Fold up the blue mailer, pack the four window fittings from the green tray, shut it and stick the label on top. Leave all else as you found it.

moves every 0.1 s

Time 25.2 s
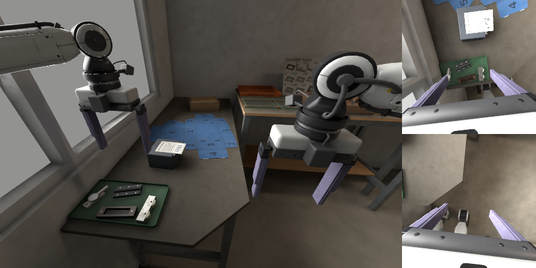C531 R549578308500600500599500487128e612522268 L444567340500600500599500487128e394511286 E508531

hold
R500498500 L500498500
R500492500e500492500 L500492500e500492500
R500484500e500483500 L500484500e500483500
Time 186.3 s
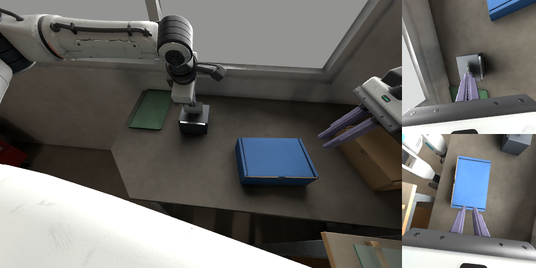C553 R589593313472596501502500600022e627532240 L492590353506591542489542410000e413527317 E517553

L500486504
L501490503
L501495502
hold
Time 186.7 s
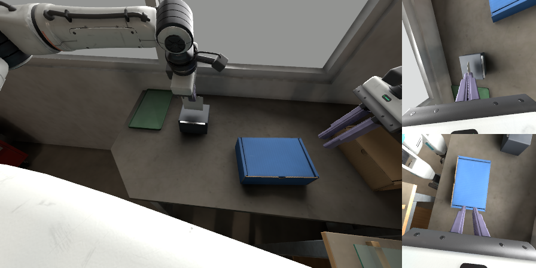C553 R590592313472596501502500600022e627531240 L492586354505591542489542410000e414525317 E517553

hold
hold
L509500494501506499500
L521499488502514498500
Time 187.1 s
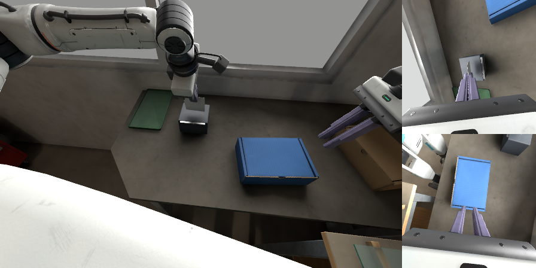C553 R590592313472596501502500600022e627531240 L495586352509590542484543411000e414525317 E517553

L536498479503524497500
L549497471504532495500
L556496466505536494500
L558496464505538494500e513504505
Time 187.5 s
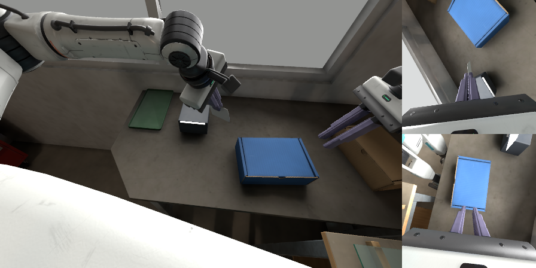C553 R589593313472596501502500600022e627531240 L516585339535586537447551432000e417527318 E517553

Re500501501 L558496462505538494500e516503505
L557495461505538494500
L557496461504539494500
L556496462504538494500
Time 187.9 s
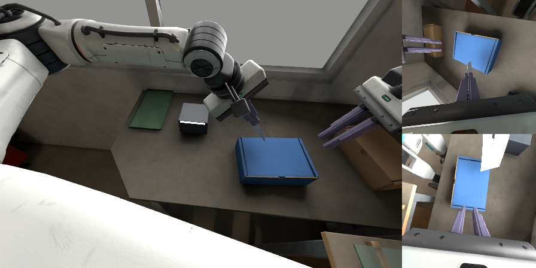C553 R589593313472596501502500600022e627532240 L542583322558580515424560475000e426530321 E517553

L550499468504532494500
L544503475503525495500
L536510485501515497500e529509502
L528513494
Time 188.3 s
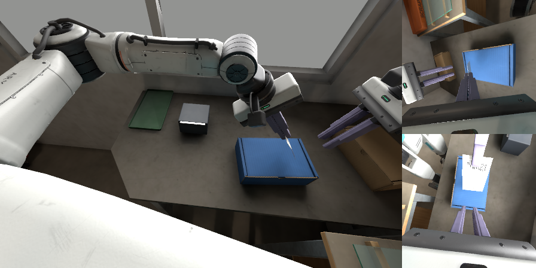C553 R589593313472596501502500600022e627532240 L560586313564577498423564501000e440535322 E517553

L519512499
L512508500
L506504500
hold
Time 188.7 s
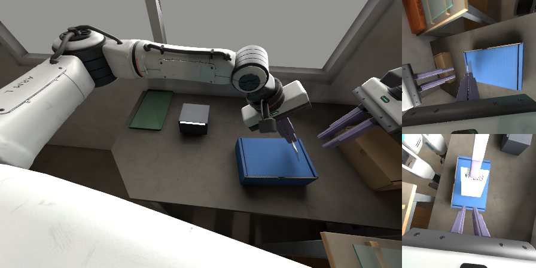C553 R589593313472596501502500600022e627532240 L564589313564577499423564501000e446537322 E517553

hold
hold
R497502500 L500507500
R494504500 L500514500
R489508500 L495517500
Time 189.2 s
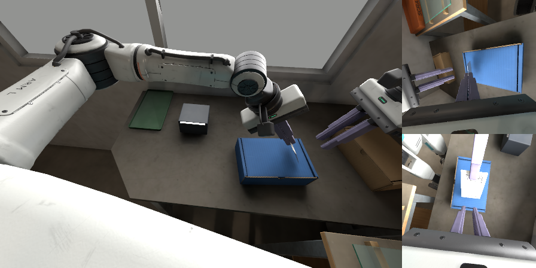C553 R588594313472596501502500600022e627532240 L564592313564577499423564501000e446539322 E517553

R484512500 L489516501
R480516500 L487517500
R478518501 L487519501
R477521501 L488521500
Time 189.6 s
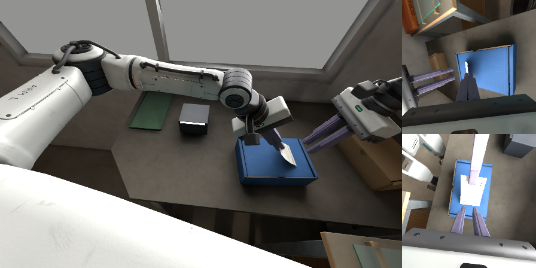C553 R580601313472596501502500600022e626535243 L559600313564577499423564501000e441543322 E517553

R477522500 L490521500
R483521500 L492521500
R488519500 L494519501
R494515500 L497511500
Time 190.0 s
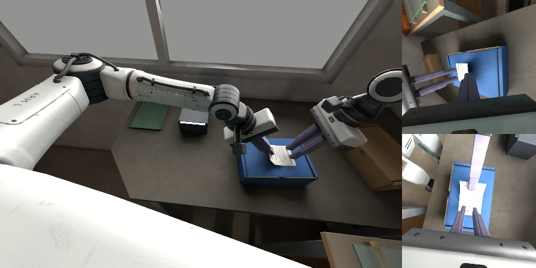C553 R572610313472596501502500600022e625539246 L556609313564576499424564501000e438548321 E517553

R498511500
R500508500 L500500500
R500506501
hold
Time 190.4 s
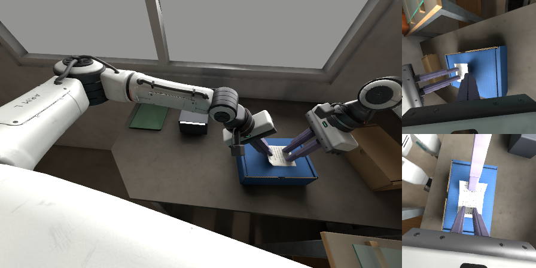C553 R572613313472596501502500600021e624540246 L555610313564576499424564501000e438549321 E517553

R500503500
L500501500
hold
R500504500 L500500500500500500510
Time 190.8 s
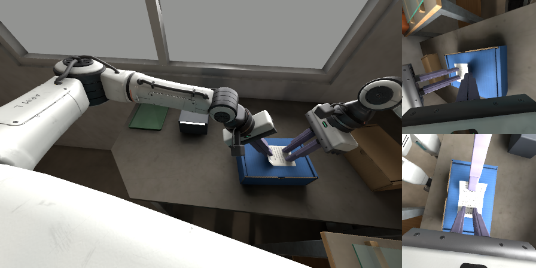C553 R572613313472596501502499600021e624540246 L555610313564577499423564501000e438549321 E517553

R499507500499499500500
R499511500
R499512499 L498501500
L494501500e493495501
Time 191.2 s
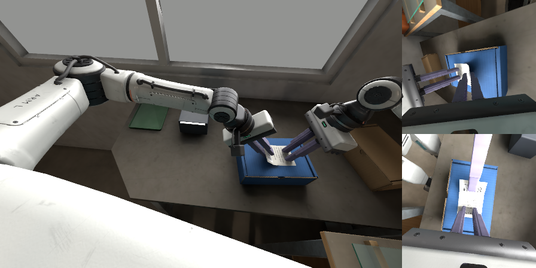C553 R572614314473596501502499600021e624541247 L555610314564576499424564501010e438549322 E517553

L485500501
L476499502
L471501502
L472504502
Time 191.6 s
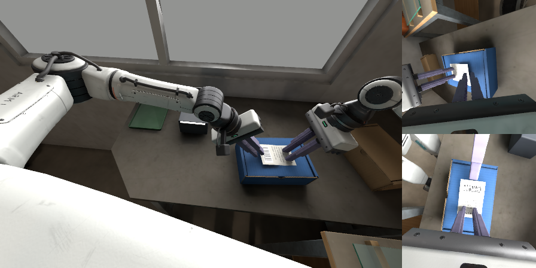C553 R572613314473596502502499600021e625540246 L546609314565576499424565501010e428547321 E517553

L477509502
L483514501
L492516501
L496517501
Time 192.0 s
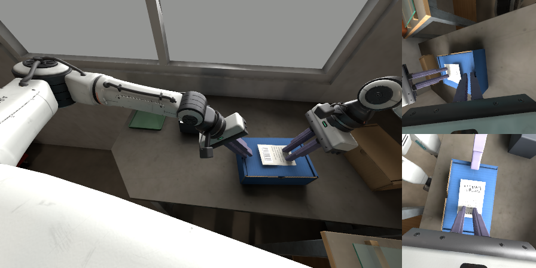C553 R572613314473596502502499600021e625541247 L539612314566575499425566502008e421548319 E517553

R498512499 L496518501
R496512499
R491512499e496502507
R484512499e495501509
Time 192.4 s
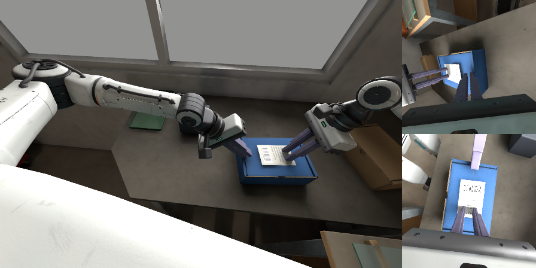C553 R572614314474597502502499600021e624540247 L539613314567574499426567502007e420549319 E517553

R475512499
R470512499
R466512498
R465512498497498503500
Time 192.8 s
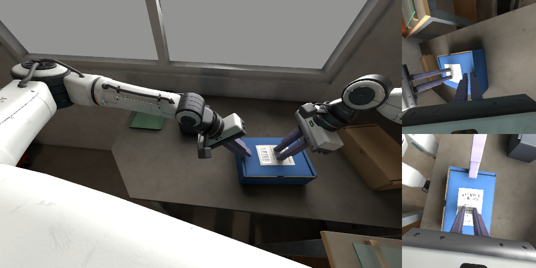C553 R563613315475597503503498600022e622540252 L538612314566575499425566501008e420549319 E517553

R465512498
R466512498
R469512497
R471512497
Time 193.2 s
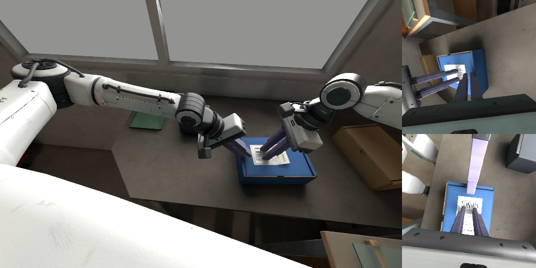C553 R552613315475597502503498600022e618540257 L538612314566575499425566501008e420549319 E517553

R475512497e491504511
R480512497
hold
hold
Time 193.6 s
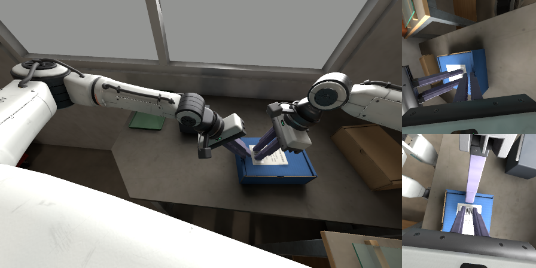C553 R547613315475597502503498600022e615540260 L538612314566575499425566501008e420549319 E517553

R499512497
R506512497
R517512497
R529512497
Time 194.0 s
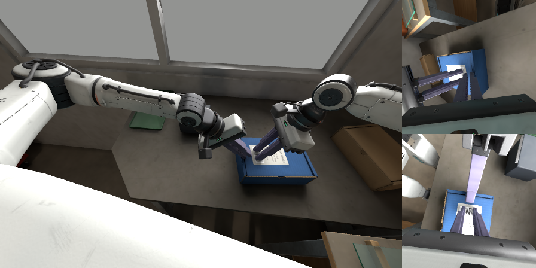C553 R548613314472596502501498600022e618540258 L539612314567574499426567501007e421549319 E517553

R538512497 L498516500
R540512497 L498516500
R540512498
R540512499e508500487
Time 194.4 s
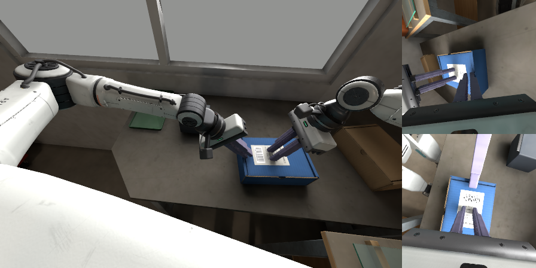C553 R561613314470595502500498600022e622541251 L540612314567574499426567502007e421549319 E517553

R536512499e506498490 L495516500
R533512498
R525512498
hold
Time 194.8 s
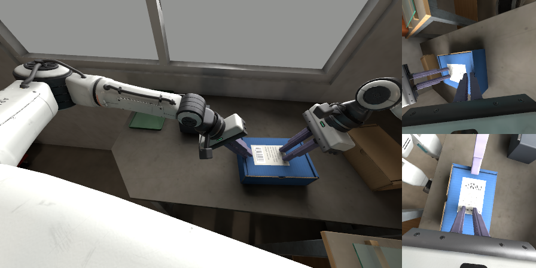C553 R570613314470595501500498600022e625540247 L540612314567574499426567502007e421549319 E517553

hold
L495516500
hold
R509509499 L495513500
R508505499 L495509500
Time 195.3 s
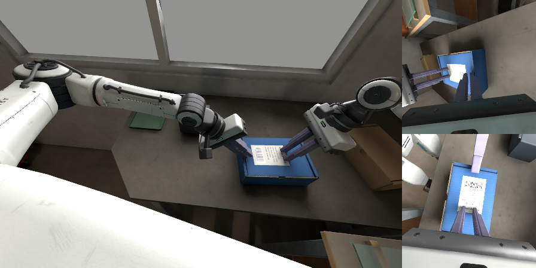C553 R570613314471596501500499600022e624540247 L539612314567574499426567502007e420549319 E517553

R508499499 L496502500
R506492499 L496494500
R503484500 L497486500
R504480500500500500509 L499480500500500501506
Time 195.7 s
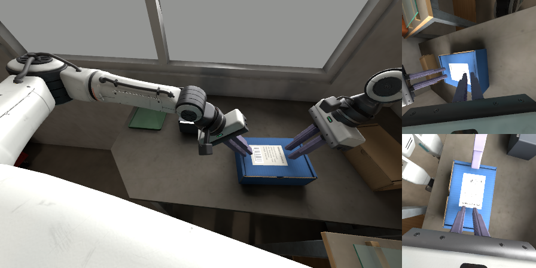C553 R572608313472596500501500600022e624538246 L538608313565576499424565501010e420546319 E517553

R514477499 L494478500
R526473500500500500522 L487475500500500500525
R535467500 L476472501
R541465499499500499530e504485490 L467470501500500500518
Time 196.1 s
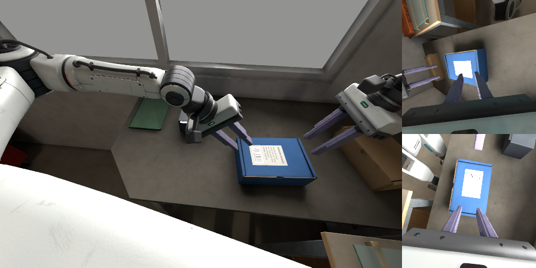C553 R585595313472596500501500600053e626534242 L530596314565576499424565501045e413540317 E517553

R543465499e503484491 L463469501
R541467499500500500505e502487493 L465470500500501500507e465483483
R532475500 L473478500
R520484500 L482486500
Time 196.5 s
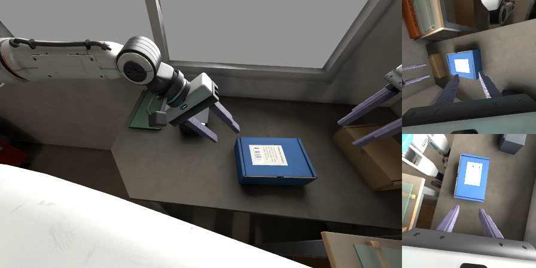C553 R600582313472596500501500600060e628529239 L516584314565576499424565502060e398534310 E517553

R509493500 L491494501
hold
hold
hold
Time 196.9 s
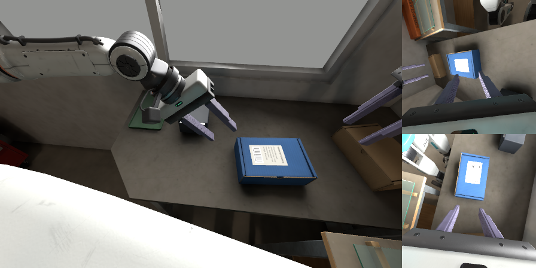C553 R602581313472596500501500600060e627528239 L515583314565576499424565502060e396533309 E517553

hold
hold
hold
L500501500
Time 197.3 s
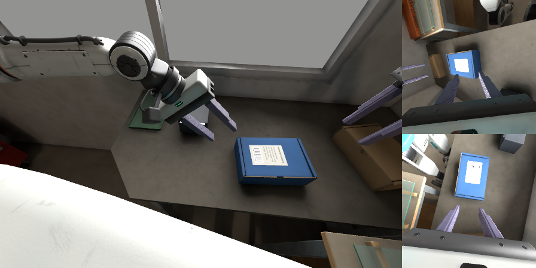C553 R602581313472596500501500600060e627528239 L515583314564576499424564502060e396533309 E517553

hold
hold
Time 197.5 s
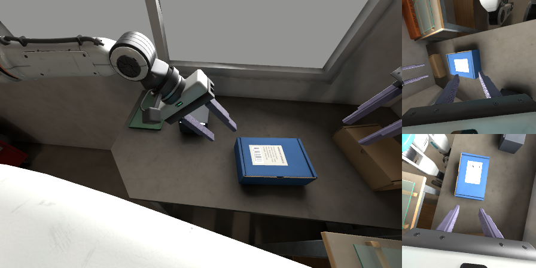C553 R602581313472596500501500600060e627528239 L515584314564576499424565502060e396533309 E517553

hold
hold
hold
hold
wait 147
done
